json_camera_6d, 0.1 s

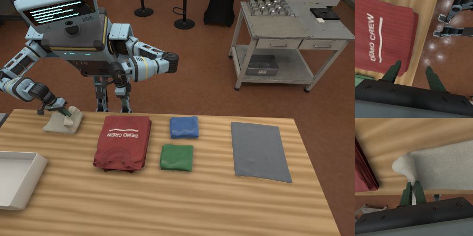R -665 -20 1115, 27 58 77, -96 12 25, 10. L -298 -109 1073, 1 59 80, 4 -80 59, 65. Base. Camera 981, -1 -59 -81
{"right": {"position": [-0.665, -0.020, 1.115], "rotation": [-0.050, 0.807, -0.588, -0.962, 0.120, 0.246], "gripper": 0.010}, "left": {"position": [-0.298, -0.109, 1.073], "rotation": [-0.999, -0.028, 0.030, 0.040, -0.804, 0.593], "gripper": 0.065}, "base": [0.000, 0.000, 0.000]}

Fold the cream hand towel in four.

{"right": {"position": [-0.688, -0.020, 1.117], "rotation": [-0.050, 0.811, -0.583, -0.932, 0.172, 0.319], "gripper": 0.006}, "left": {"position": [-0.298, -0.109, 1.073], "rotation": [-0.999, -0.027, 0.031, 0.040, -0.805, 0.592], "gripper": 0.065}, "base": [0.000, 0.000, 0.000]}
